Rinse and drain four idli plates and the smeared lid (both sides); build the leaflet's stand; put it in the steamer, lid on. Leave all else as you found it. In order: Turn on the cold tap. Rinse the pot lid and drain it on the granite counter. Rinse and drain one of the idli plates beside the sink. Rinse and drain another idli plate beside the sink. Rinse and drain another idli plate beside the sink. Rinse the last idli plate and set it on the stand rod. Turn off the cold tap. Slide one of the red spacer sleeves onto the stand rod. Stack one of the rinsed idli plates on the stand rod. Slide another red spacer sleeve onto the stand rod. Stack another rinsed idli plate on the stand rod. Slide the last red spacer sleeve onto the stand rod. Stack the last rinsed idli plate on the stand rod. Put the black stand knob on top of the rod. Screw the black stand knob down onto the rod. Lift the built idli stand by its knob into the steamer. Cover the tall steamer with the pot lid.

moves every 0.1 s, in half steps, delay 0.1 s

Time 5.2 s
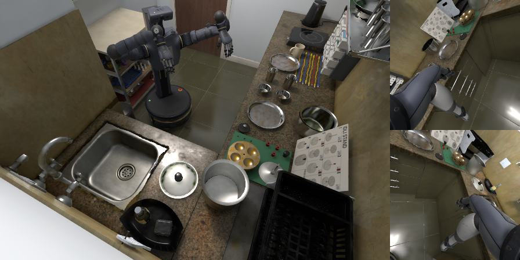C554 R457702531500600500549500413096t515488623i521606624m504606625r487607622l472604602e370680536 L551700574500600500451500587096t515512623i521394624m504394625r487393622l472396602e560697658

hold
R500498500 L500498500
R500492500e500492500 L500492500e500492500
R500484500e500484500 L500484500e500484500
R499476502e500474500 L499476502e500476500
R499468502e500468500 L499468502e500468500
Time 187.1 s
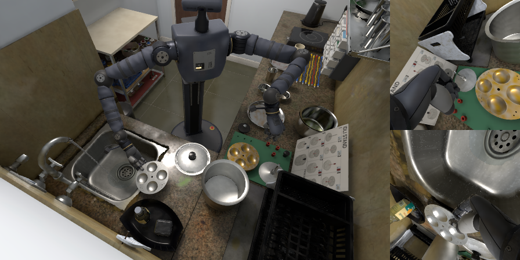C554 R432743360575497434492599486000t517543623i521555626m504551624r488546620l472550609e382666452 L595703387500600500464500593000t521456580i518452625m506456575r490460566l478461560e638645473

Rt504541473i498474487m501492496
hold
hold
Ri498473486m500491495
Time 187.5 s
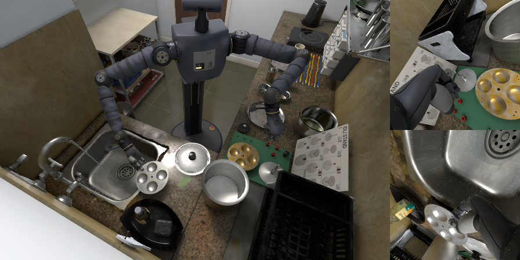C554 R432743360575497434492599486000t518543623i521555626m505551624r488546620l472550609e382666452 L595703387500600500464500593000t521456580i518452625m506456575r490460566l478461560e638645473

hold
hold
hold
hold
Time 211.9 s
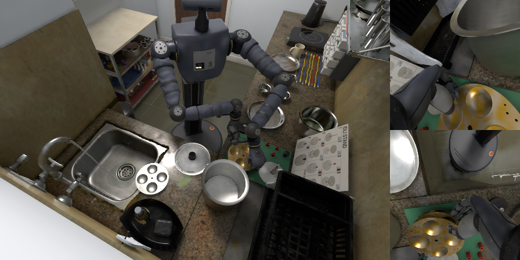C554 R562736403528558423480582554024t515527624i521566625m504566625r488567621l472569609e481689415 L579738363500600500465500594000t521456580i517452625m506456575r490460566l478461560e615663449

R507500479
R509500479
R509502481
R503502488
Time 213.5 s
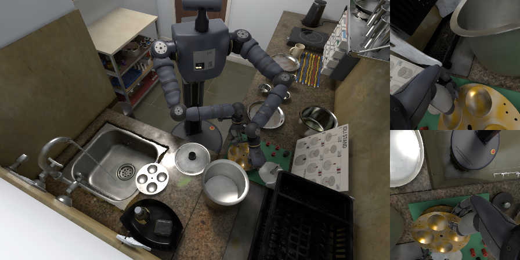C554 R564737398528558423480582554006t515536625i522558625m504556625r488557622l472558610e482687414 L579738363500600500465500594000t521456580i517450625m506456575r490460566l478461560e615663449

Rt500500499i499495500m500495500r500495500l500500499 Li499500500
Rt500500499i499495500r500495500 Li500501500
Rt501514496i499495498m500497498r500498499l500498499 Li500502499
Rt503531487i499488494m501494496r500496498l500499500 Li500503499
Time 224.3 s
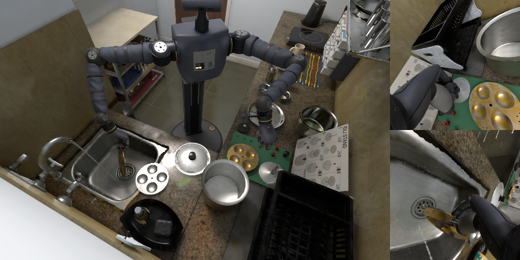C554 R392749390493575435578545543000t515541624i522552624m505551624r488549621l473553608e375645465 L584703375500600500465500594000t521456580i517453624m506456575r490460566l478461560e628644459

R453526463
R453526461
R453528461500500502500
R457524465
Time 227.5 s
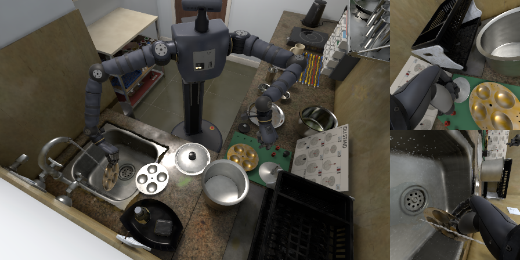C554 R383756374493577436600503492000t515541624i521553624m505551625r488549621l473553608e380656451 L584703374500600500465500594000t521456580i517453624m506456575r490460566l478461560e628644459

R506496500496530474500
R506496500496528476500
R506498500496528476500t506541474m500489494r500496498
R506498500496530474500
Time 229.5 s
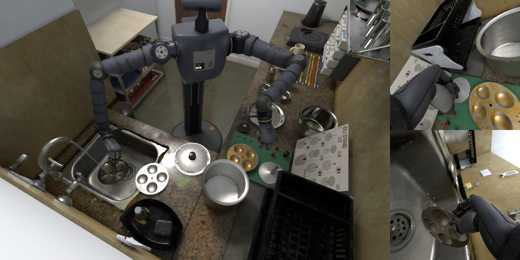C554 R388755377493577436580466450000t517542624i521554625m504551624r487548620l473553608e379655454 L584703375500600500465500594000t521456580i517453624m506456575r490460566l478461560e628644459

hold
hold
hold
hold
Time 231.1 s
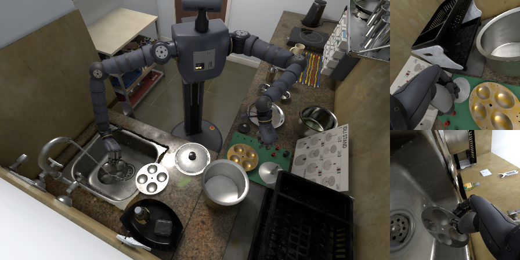C554 R388755377493577436580466450000t517542624i521554625m504551624r487548620l473553608e379656454 L584703374500600500465500594000t521456580i517453624m506456575r490460566l478461560e628644459

hold
Rt504540475i498476488r501497499
hold
hold
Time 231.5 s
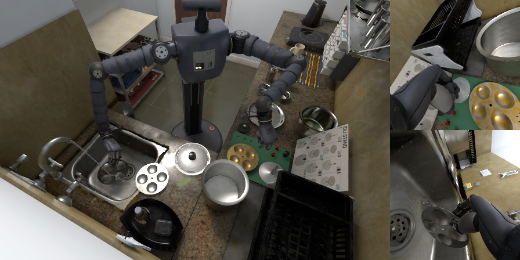C554 R388755377493577436580466450000t517542623i521555625m504551625r488548621l473553608e379656454 L584703374500600500465500594000t521456580i517453624m506456575r490460566l478461560e628644459

hold
hold
hold
Ri498475486
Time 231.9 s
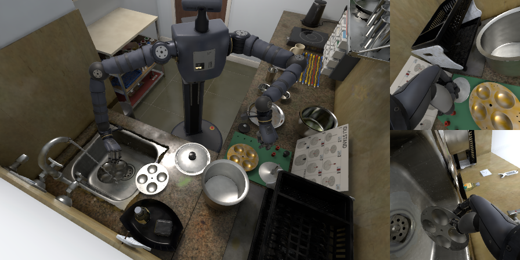C554 R388755377493577436580466450000t517543623i521555626m504551625r488548621l473553608e379656454 L584703374500600500465500594000t521456580i517453624m506456575r490460566l478461560e628644459

hold
hold
hold
Rt503539476
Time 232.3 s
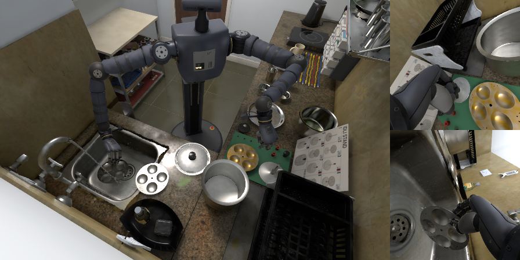C554 R388755377493577436580466450000t517542623i521555625m504551625r488548621l473553608e379656454 L584703374500600500465500594000t521456580i517453624m506456575r490460566l478461560e628644459

hold
R516496501500492506500
R542494499501480516500
R560492498502472522500
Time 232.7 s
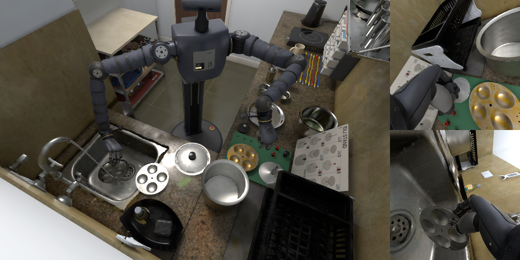C554 R392755377493577436584471455000t517542623i521555625m504551625r488548621l473553608e379654454 L584703374501600500465500594000t521456580i517453624m506456575r490460566l478461560e628644459

R562490498502470524500
R550490500502476522500
R532490504501482516500
R517492507503486510500
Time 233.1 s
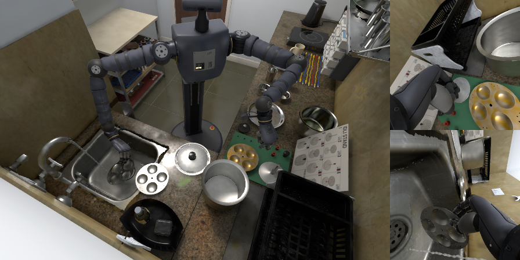C554 R402753377492576436595485471000t517542623i521555625m504551625r488548621l473553608e378652455 L584703374500600500465500594000t521456580i517453624m506456575r490460566l478461560e628644459

R507492510501490508500
R503490510500492506500
R503490512500492506500
R505490512500492506500
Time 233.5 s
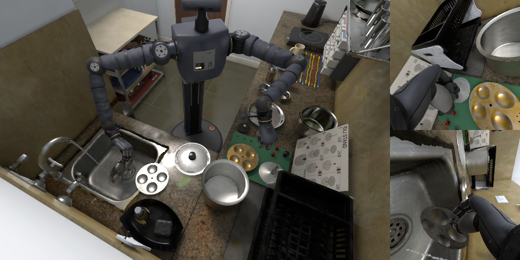C554 R403751379493577436597490478000t517542623i521555625m504551625r488548621l473553608e378650457 L584703374500600500465500594000t521456580i517453624m506456575r490460566l478461560e628644459

R505492512501492508500
R507490510501490514500
R513486507499490520500t502538476r501496498
R517484507496490528500
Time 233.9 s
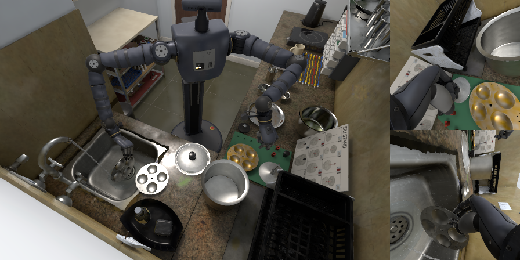C554 R405749381489576436599500484000t517542623i521555625m504551625r488548621l473553608e377647460 L584703374500600500465500594000t521456580i517453624m506456575r490460566l478461560e628644459

R519484507496488532500
R520482505496488534500
R522482504494488534500
R522482502492486535500
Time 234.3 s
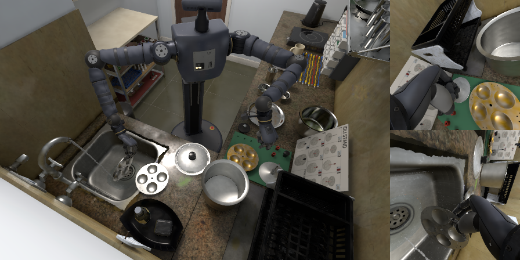C554 R409745382477569432597525492000t517542623i521555625m504551625r488548621l473553608e376644462 L584703375500600500465500594000t521456580i517453624m506456575r490460566l478461560e628644459

R522484502492486535500
R522484502492486535500
R524484502490486533500
R524484500490484533500
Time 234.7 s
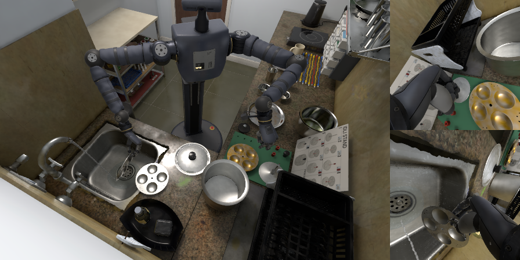C554 R413742382468558425588548500000t517542623i521554625m504551625r488548621l473553608e376644463 L584703374500600500465500594000t521456580i517453624m506456575r490460566l478461560e628644459

R524486498490484533500
R524486498490484533500
R526486496488482531500
R528488496488480531500
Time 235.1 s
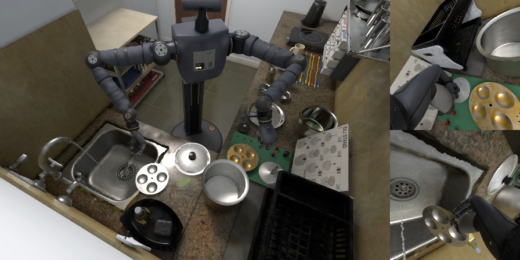C554 R418738381466544417573568506000t517542623i521554625m504551625r488548621l473553608e377646460 L584703374500600500465500594000t521456580i517453624m506456575r490460566l478461560e628644459

R528488496488482531500
R526488494488482531500
R526488492488480529500
R528488492486480529500
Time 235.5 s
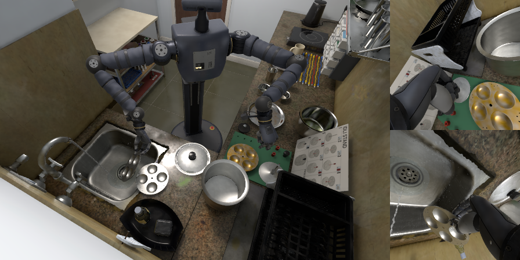C554 R424735380470529409555583509000t517542624i521554625m504551625r488548621l473553608e378649456 L584703374500600500465500594000t521456580i517453624m506456575r490460566l478461560e628644459

R528490492486480529500
R528492492488478529500
R526492492488478529500
R526492492488480529500
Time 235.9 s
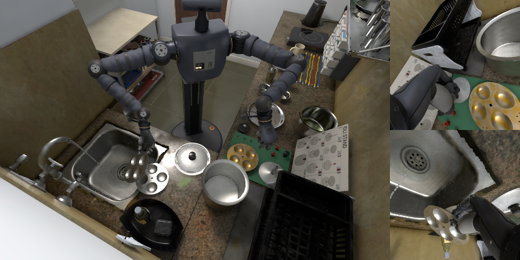C554 R430733377480515403535593508000t517542624i521554625m504551625r488548621l473553608e380653452 L584703374500600500465500594000t521456580i517453624m506456575r490460566l478461560e628644459

R524492492488480529500
R524494492488480529500
R522498492488480529500m501489493r500498499
R520500493488480531500
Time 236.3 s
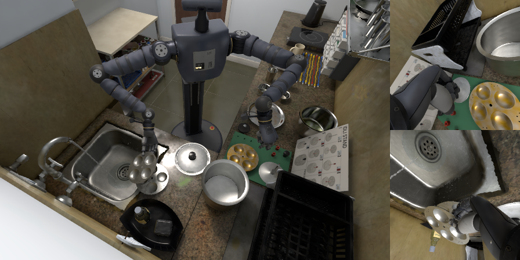C554 R435731376493504400513599503000t517542624i521554625m504551624r488547621l473553608e382657448 L584703375500600500465500594000t521456580i517453624m506456575r490460566l478461560e628644459

R520500493488480531500
R518502493488484531500
R518506493488488533500
R514526495490492529500
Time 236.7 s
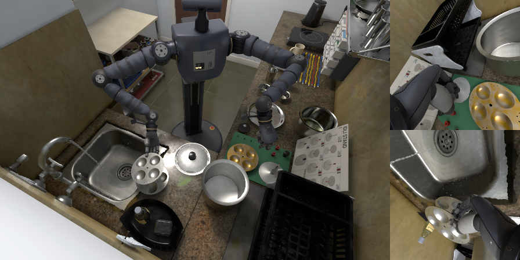C554 R440731374506495400489599495000t517542624i521554625m505551624r488547621l473553608e384662444 L584703375500600500465500594000t521456580i517453624m506456575r490460566l478461560e628644459

R508554497493496519500
R504554500497498510500
hold
R500504502
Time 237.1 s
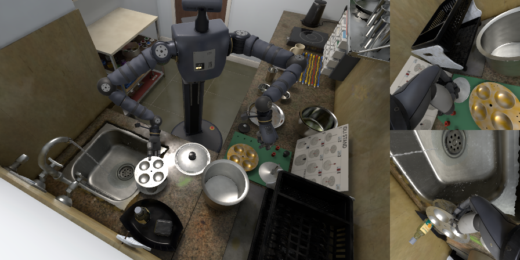C554 R441740373509493401480598491000t517542624i521554625m505551624r488547620l473553608e388669441 L584703374500600500465500594000t521456580i517453624m506456575r490460566l478461560e628644459

hold
Rt501539476m500490494r500497499
hold
hold
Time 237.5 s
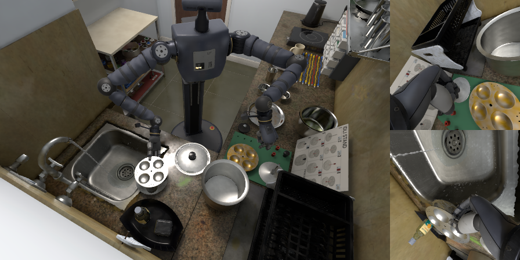C554 R441740374508493401480598491000t517542624i521554625m507551624r488547621l473553608e388669441 L584703375500600500465500594000t521456580i517453624m506456575r490460566l478461560e628644459

hold
hold
R500506500508502503500
R500514498518504505500
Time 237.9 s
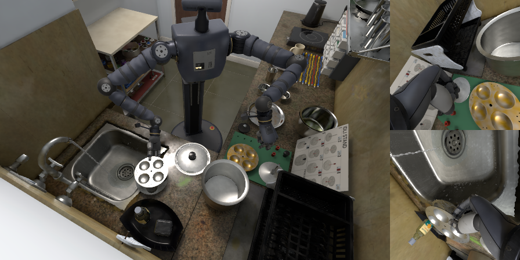C554 R441741374508496400479598494000t517542624i521554625m507551624r487547621l473553608e388669440 L584703375500600500465500594000t521456580i517453624m506456575r490460566l478461560e628644459

R500514498524504504500
R500508498526502504500
R500504500526500502500t502539476m498490495r501496498
R500504500526500500500
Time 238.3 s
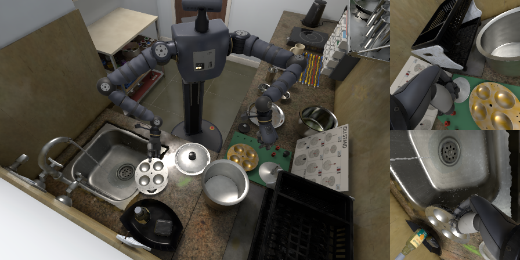C554 R441744373506514401476596513000t517542624i521554625m506551624r487547621l473553608e388667439 L584703374500600500465500594000t521456580i517453624m506456575r490460566l478461560e628644459

R500506500528500502500
R500506498528500502500
R500506498526500502500
R500506498524500500500
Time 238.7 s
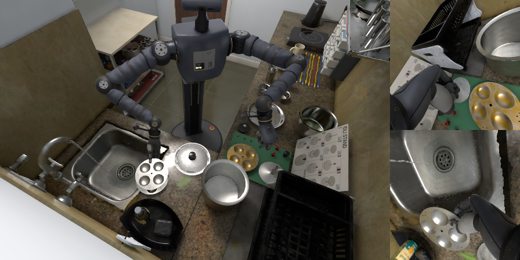C554 R441746373506534406475592531000t517542624i521555625m505551625r487548621l473553608e388664438 L584703375500600500465500594000t521456580i517453624m506456575r490460566l478461560e628644459

R500504500516500501500
hold
R500502500502500500500
hold
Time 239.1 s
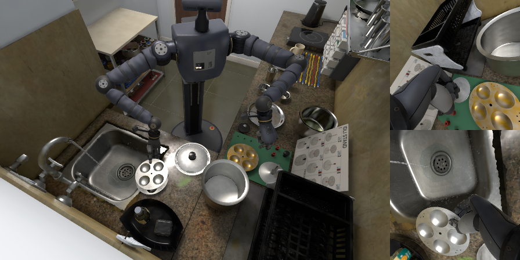C554 R441746373506540409475589537000t517543623i521555625m505551625r487548621l473553608e389664437 L584703375500600500465500594000t521456580i517453624m506456575r490460566l478461560e628644459

hold
Rt501538477i498474486m500489494r502494497
hold
hold
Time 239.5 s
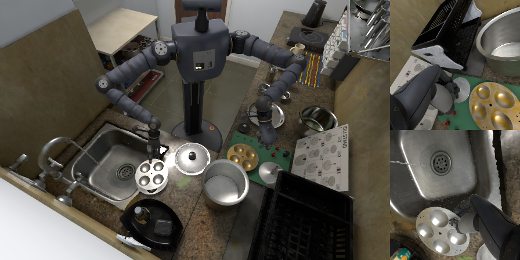C554 R441747373506540409475589537000t517543623i520555625m501550624r488548621l473553608e389664438 L584703375500600500465500594000t521456580i517453624m506456575r490460566l478461560e628644459

hold
hold
hold
hold
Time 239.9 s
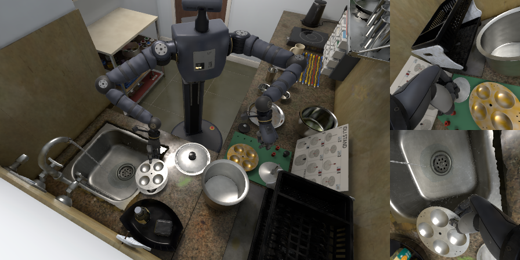C554 R441747373506540408475589537000t517543623i520555625m502550624r488547621l473553608e389664437 L584703375500600500465500594000t521456580i517453624m506456575r490460566l478461560e628644459

hold
hold
hold
hold
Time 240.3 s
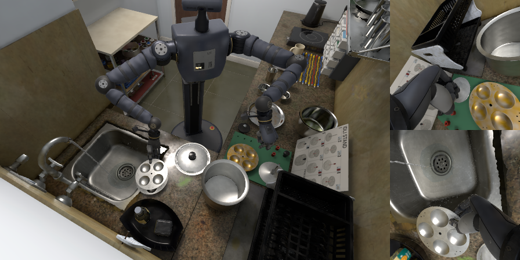C554 R441747373506540408475589537000t517543623i520555625m502550624r488547621l473553608e389664437 L584703375500600500465500594000t521456580i517453624m506456575r490460566l478461560e628644459

Rt500537478i499473486m503489494r500496498
hold
hold
hold
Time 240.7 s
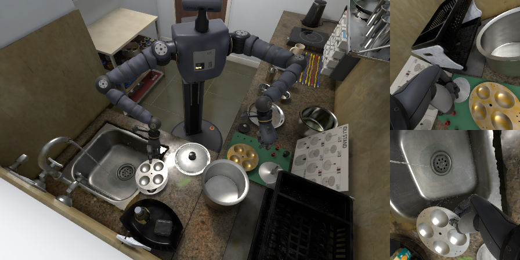C554 R441747373506540408475589537000t517543623i521555625m502550625r488547621l473553608e389664437 L584703375500600500465500594000t521456580i517453624m506456575r490460566l478461560e628644459

hold
hold
hold
hold
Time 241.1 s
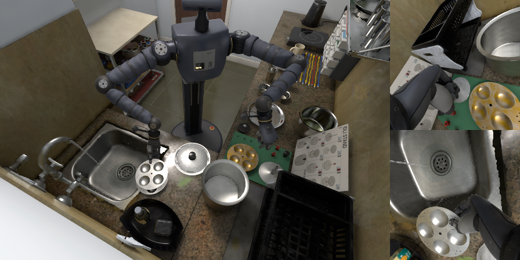C554 R441747373506540408475589537000t517543623i521555625m502550625r487547621l473553608e389664437 L584703375500600500465500594000t521456580i517453624m506456575r490460566l478461560e628644459

Rt499537478m503488493r501495497
Rt498520491i499485494m502494497r501497499 L506522498
Rt499500500i500499500m499499500r501500500 L516560497
Rt500499500i500501500m496501500r500502500l500502500 L524590496
